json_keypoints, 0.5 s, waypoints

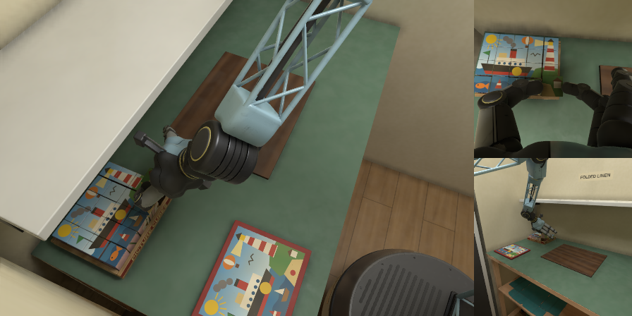R 829 264 100, 64 10 -77, 18 -98 2, 32, tips 0 -29 158, 30 111 167, 0 26 160, -30 110 168. Camera 482 459 738, 29 -45 -84, -83 -56 1
{"arm": {"points": [753.2, 251.8, 192.0, 824.9, 289.0, 99.5, 834.1, 238.1, 100.7], "thumb": [0.0, -29.4, 157.8], "index": [30.3, 111.1, 167.4], "middle": [0.0, 25.7, 160.5], "ring": [-30.3, 110.4, 167.5]}}

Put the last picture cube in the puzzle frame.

{"arm": {"points": [754.2, 258.0, 168.4, 827.2, 288.0, 76.1, 833.8, 251.6, 76.9], "thumb": [0.0, -27.7, 157.2], "index": [30.3, 111.3, 167.4], "middle": [0.0, 22.9, 159.5]}}
